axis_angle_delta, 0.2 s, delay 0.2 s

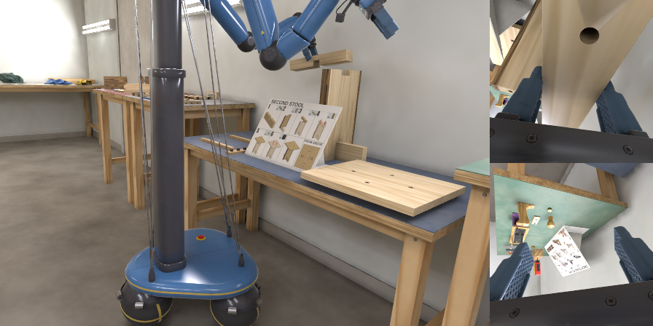R 395 -575 1220, 46 -49 -74, 71 70 -2, 94. L 648 95 1161, 8 -53 -84, 96 28 -8, 60. Base. Camera -505 -1345 1089, 47 85 -26, 88 -47 4

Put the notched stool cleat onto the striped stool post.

right position: -0.1 0.0 0.0; rotation: 0.49 -0.82 0.31 0.1
left position: -0.2 -9.4 3.1; rotation: 0.62 0.02 -0.79 4.3; gripper: 4.7
base: 0.0 0.0 0.0
